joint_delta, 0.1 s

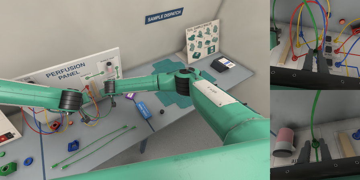R joints 68 8 -101 75 -143 54 -111, 677 82 82, 53 19 -82, -34 94 0, 22. L joints 99 39 -128 127 -138 75 -58, 530 215 211, 53 19 -82, -34 94 0, 10. Torso joints 774. Base. Camera 131 -11 759, 62 -10 -78, -17 -99 0

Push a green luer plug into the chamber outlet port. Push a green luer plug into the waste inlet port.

R505517501538493518517500 L498496502500501503503490
